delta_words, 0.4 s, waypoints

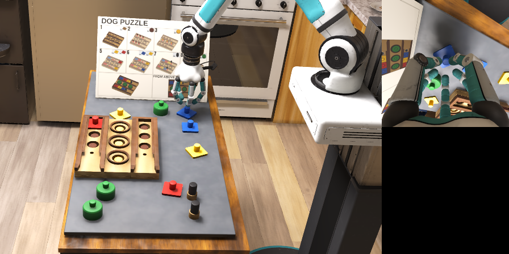R 75 955 1663, -1 100 -1, -43 -1 -90, 34, tips 0 -25 147, 24 -8 147, 15 20 147, -15 20 147, -24 -8 147. Base. Camera 1033, 5 54 84, 100 -9 0

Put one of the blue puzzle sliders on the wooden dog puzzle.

R right 3 down 11 away 1 tipaway 0t500500500i501500500m500501500r500501500l500500500 B500500500
